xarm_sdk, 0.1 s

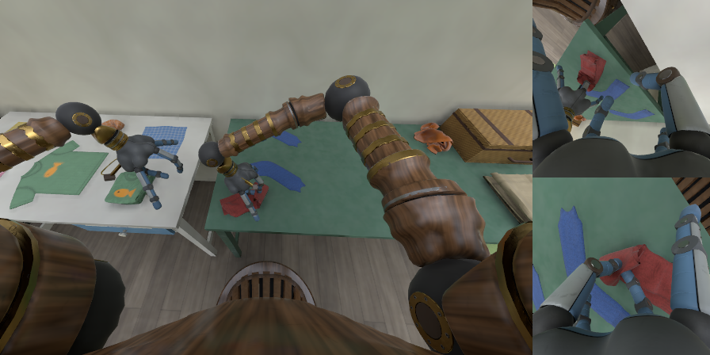R 488 48 862, 3 -46 -89, -5 89 -46, 4, tips 0 -11 179, 124 0 174, -1 13 179, -116 0 176. L 497 367 989, 4 -43 -90, -8 90 -43, 51, tips 0 35 179, 146 0 157, 0 -35 179, -146 0 158. Base. Head 0 56. Camera 107 4 1543, 55 0 -83, 1 -100 0
right.set_servo_cartesian([488.0, 48.4, 862.4, -152.6, 0.0, -176.7])
right.set_gripper_position(18)
right.move_thumb(0.0, -11.0, 179.3)
right.move_index(124.3, 0.0, 174.0)
right.move_middle(-1.0, 12.7, 179.4)
right.move_ring(-116.1, 0.1, 176.5)
left.set_servo_cartesian([497.1, 367.4, 988.5, -154.4, 0.0, -174.9])
left.set_gripper_position(220)
left.move_thumb(0.0, 35.0, 178.8)
left.move_index(146.2, -0.1, 157.4)
left.move_middle(-0.1, -35.2, 179.2)
left.move_ring(-146.0, -0.2, 157.6)
base.move(0.0, 0.0, 0.0)
head.move(0.3, 56.1)

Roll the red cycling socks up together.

right.set_servo_cartesian([486.3, 59.1, 852.4, -148.2, 0.1, -174.1])
right.set_gripper_position(0)
right.move_thumb(0.0, -1.6, 174.0)
right.move_index(129.4, 0.0, 170.6)
right.move_middle(-0.1, -0.3, 172.1)
right.move_ring(-115.7, 0.1, 176.6)
left.set_servo_cartesian([497.3, 367.6, 988.3, -154.3, 0.0, -174.9])
left.set_gripper_position(221)
left.move_thumb(0.0, 35.7, 178.6)
left.move_index(146.3, -0.1, 157.6)
left.move_middle(-0.2, -35.3, 178.2)
left.move_ring(-146.3, -0.3, 157.8)
base.move(0.0, -0.1, 0.0)
